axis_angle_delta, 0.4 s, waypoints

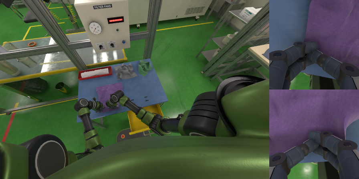R 390 113 815, 0 0 -100, 1 -100 0, 0, tips 0 -1 142, 12 0 145, -12 2 145. L 394 231 816, 0 0 -100, 17 -99 0, 0, tips 0 -2 141, 12 -3 144, -12 -1 145. Base. Camera 94 -14 1664, 45 -11 -88, -23 -97 0

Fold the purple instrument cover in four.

right position: 0.0 0.9 -0.3; rotation: -0.53 0.85 0.07 0.2; thumb: 0.0 1.8 -1.1; index: 0.0 -1.7 -1.0; middle: 0.0 -1.5 -0.8
left position: 0.1 0.9 -0.2; thumb: 0.0 -1.6 -1.0; index: 0.0 1.4 -0.7; middle: 0.0 1.7 -1.0
base: 0.0 0.0 0.0
